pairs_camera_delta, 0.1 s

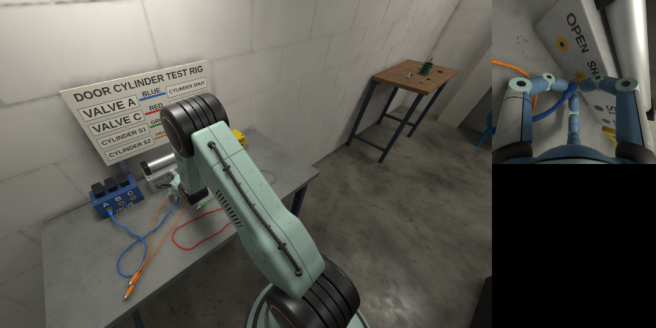R -311 79 887, -54 -6 84, 49 -83 26, 21, tips 0 -19 132, 15 9 132, -16 9 133. Base. Camera 704, 0 -73 -68

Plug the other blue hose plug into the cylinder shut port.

position x=+10 y=+9 z=-7 rotation rx=+5.8 ry=-2.7 rz=+4.5 grip=-1 thumb thumb_x=+0 thumb_y=+0 thumb_z=+0 index index_x=+0 index_y=+0 index_z=+0 middle middle_x=+0 middle_y=+0 middle_z=+0 | base forward=+0 left=+0 turn_left=+0.0
